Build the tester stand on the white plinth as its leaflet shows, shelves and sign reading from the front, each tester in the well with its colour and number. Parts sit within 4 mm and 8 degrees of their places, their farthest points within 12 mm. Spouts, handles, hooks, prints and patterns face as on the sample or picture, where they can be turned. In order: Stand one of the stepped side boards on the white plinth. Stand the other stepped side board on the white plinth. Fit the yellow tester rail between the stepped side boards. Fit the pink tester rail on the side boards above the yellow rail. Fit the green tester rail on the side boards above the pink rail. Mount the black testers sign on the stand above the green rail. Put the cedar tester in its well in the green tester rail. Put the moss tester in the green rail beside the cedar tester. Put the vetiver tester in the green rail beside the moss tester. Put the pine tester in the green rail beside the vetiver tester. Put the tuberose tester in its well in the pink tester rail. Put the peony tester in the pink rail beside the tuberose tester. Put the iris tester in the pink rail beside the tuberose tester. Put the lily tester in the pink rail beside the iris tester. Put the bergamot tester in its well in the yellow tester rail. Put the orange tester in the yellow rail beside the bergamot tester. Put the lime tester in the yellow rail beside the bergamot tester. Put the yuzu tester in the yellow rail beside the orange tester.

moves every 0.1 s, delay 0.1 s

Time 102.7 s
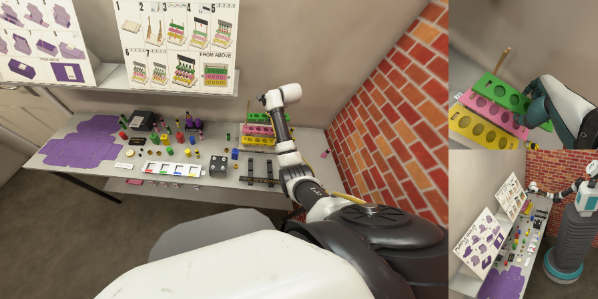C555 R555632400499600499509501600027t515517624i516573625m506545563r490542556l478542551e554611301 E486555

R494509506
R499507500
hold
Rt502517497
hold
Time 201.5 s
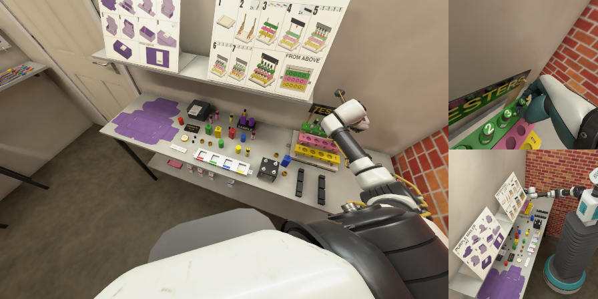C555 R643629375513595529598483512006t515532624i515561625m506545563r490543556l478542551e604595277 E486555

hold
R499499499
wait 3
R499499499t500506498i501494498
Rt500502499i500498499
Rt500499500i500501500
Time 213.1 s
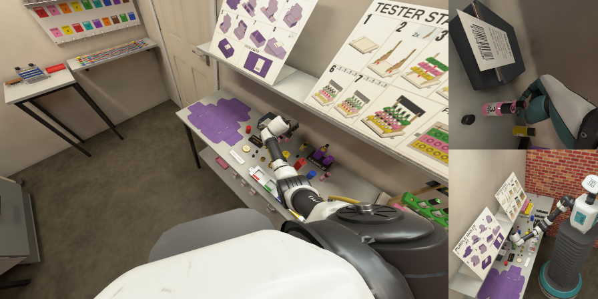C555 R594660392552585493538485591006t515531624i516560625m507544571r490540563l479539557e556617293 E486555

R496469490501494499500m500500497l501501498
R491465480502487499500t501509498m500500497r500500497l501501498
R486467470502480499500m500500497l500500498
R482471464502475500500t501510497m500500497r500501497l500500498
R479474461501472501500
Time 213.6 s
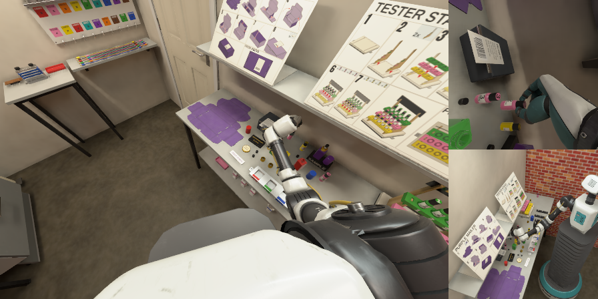C555 R589645382552585508514482597006t515531624i516560626m507544566r490540559l479540554e567622276 E486555

R475474458501469501500m500500497r500501498l500500498
R471474458500468501500
R469475459498469500500
R469478465497472499500t501509498m500501499r499501499l500501499
R473482471497477499500
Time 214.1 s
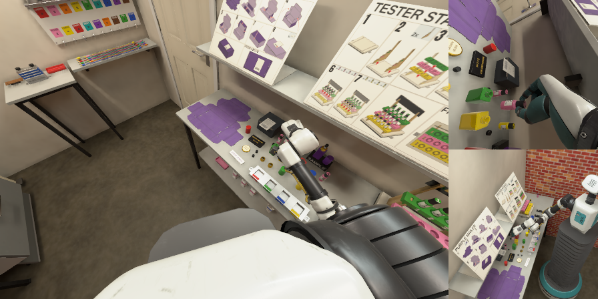C555 R577634365543585531468482593006t515531624i515560626m507544563r491541557l479540552e587617257 E486555

R478487479498483499500
R484491486498488500500
R490495492498493500500
R495497497499497500500
hold
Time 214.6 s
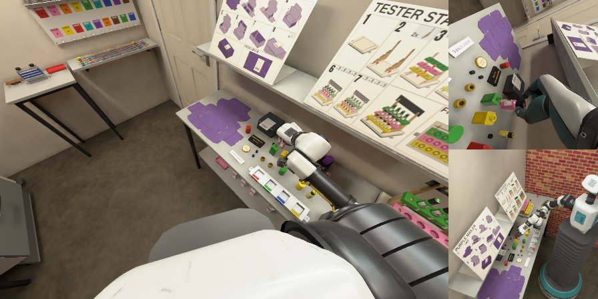C555 R568629357536586537447486584006t515531624i515560626m507545563r490542556l478541551e603603251 E486555

hold
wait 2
R498499501
R497500502
R497500502
hold
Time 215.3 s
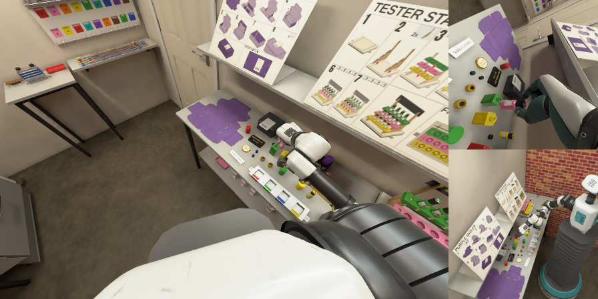C555 R568630357536586537447485584006t515531624i515560626m507545563r490542556l478541551e602605251 E486555

R498499501
hold
hold
B499499499
B495497494
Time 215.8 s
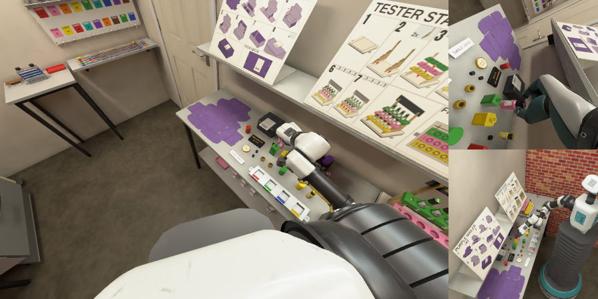C555 R568630357536586537447486584006t515531624i515560626m507545563r490542556l478541551e602605251 E486555

B487492484
B479486474
B472482466
B468480460
B466479458
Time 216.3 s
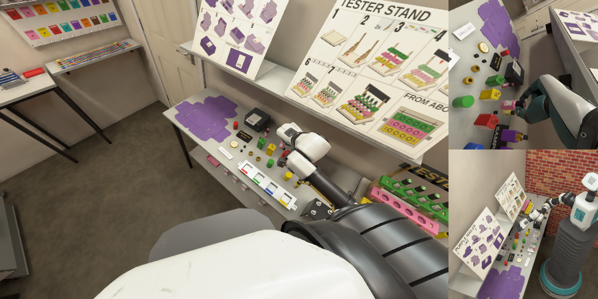C555 R569630357536586537447486584006t516531624i515560626m507545563r490542556l478541551e603604250 E486555

B467479459
B471481463
B476485470
B483489479
B492495490
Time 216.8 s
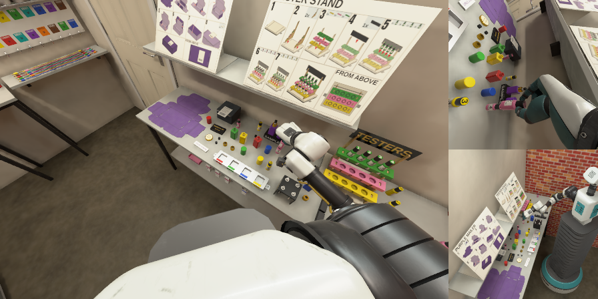C555 R567630358536586538447485584006t516531624i515560626m507545563r490542556l478541551e599606254 E486555

B496497494
B494493490
B488487481
B482481472
B477476466
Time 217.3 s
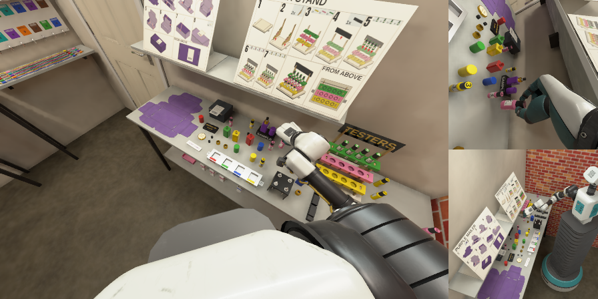C555 R569630357536586537447486584006t516531624i515560626m507545563r490542556l478541551e602605251 E486555

B475474462
B474474461
B475474462
B477477465
B482481471
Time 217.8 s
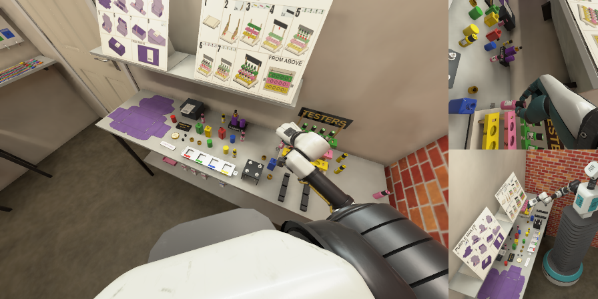C555 R568630357536586538447485584006t516531624i515560626m507545563r490542556l478541551e599605254 E486555

B487487480
B493492489
hold
hold
hold
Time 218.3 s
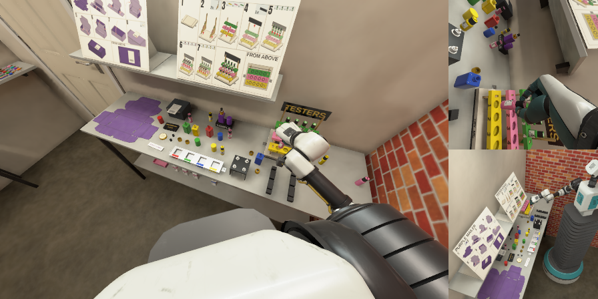C555 R568630358536586537447486584006t516531624i515560626m507545563r490542556l478541551e600606251 E486555

hold
hold
hold
hold
hold
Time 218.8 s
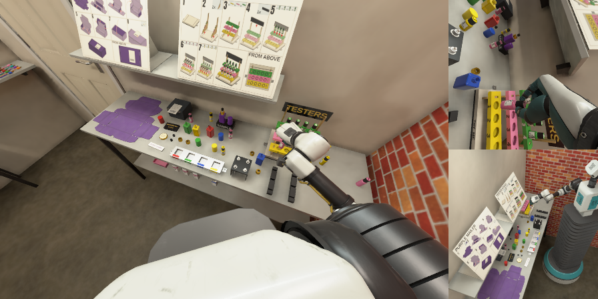C555 R568630357536586537447486584006t516531624i515560626m507545563r490542556l478541551e601605251 E486555

hold
R498500507498495499500
R499501515496488498500
R501501524493479497500
R503501529491473496500
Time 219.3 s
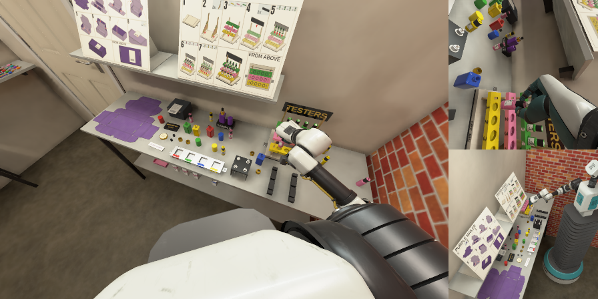C555 R568630361533586538438490578006t516531624i515560626m507545563r490542556l478541551e604603254 E486555

R506500528492471497500
R508498525493470499500
R511496519495470500500
R513495515497471502500
R517495509498471503500
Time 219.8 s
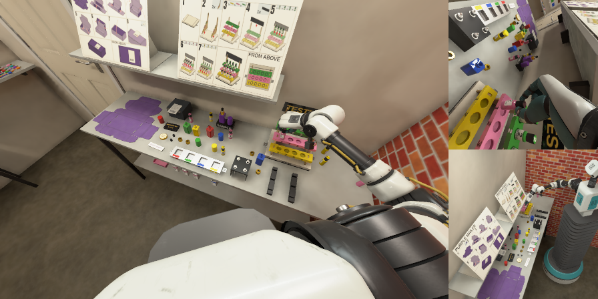C555 R573631374515590541406500535006t516531624i515560626m507545563r490542556l478541551e612586271 E486555

R520495505500471505500
R523495500502470506500
R526496497504471508500
R524502496506474508500
R520508496507480507500
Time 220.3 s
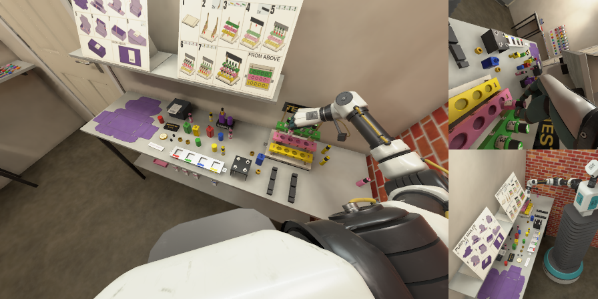C555 R584630375485588545401489488006t516531624i515560626m507545563r490542556l478541551e610582280 E486555

R510512497505488504500
R503512498
R498508498
hold
hold
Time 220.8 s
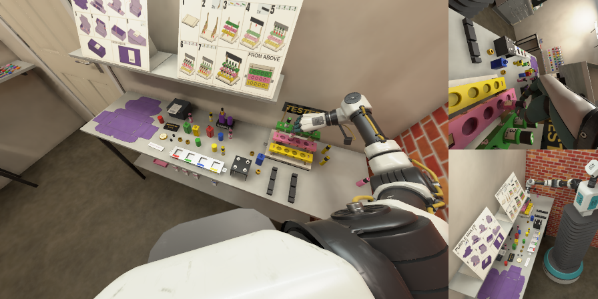C555 R587635374477585547404487477006t516531624i515560626m507545563r490542556l478541551e607586283 E486555

R500498499
hold
hold
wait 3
R499497498
hold
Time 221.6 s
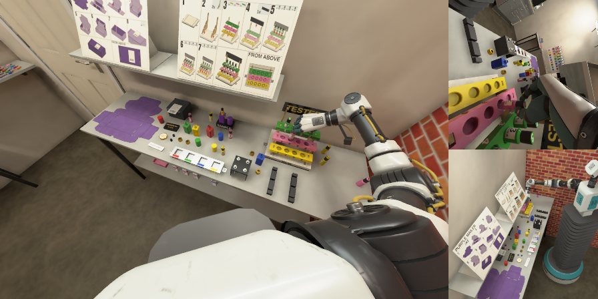C555 R587635374477585547404487477006t516531624i515560626m507545563r490542556l478541551e607586283 E486555

hold
hold
R499503497499500500500
R499507495499500501500
R499509496
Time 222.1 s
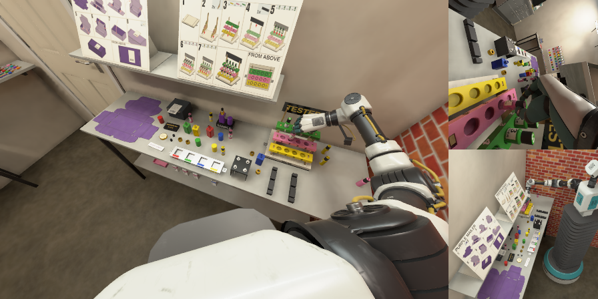C555 R587636373477586546404486477006t516531624i515560626m507545563r490542556l478541551e607586282 E486555

R499507498
R498504499
hold
hold
hold
